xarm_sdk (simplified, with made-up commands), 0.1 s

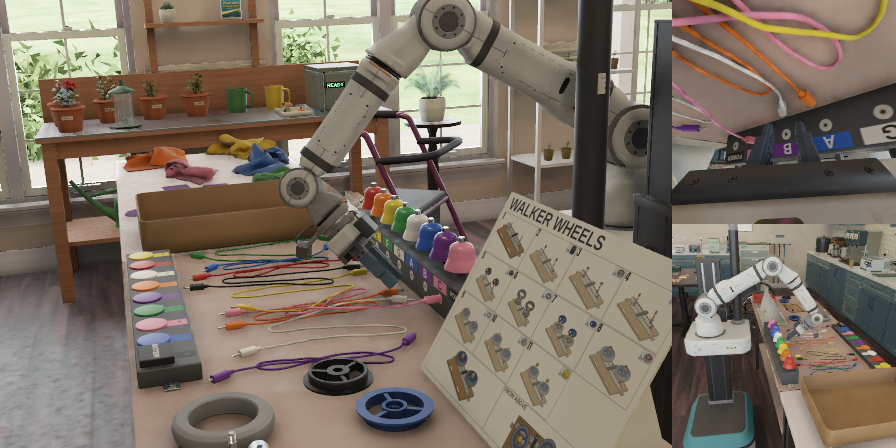R 43 454 846, -34 -62 -70, 88 -47 0, 26. Base. Camera -1252 827 1302, 95 -20 -26, -22 -97 -4
arm.set_servo_cartesian([42.9, 453.7, 845.7, -179.8, 45.2, 61.8])
arm.set_gripper_position(204)
base.move(0.0, 0.0, 0.0)

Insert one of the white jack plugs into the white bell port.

arm.set_servo_cartesian([38.9, 448.9, 822.5, -179.8, 45.2, 61.3])
arm.set_gripper_position(182)
base.move(-0.2, 0.0, 0.0)
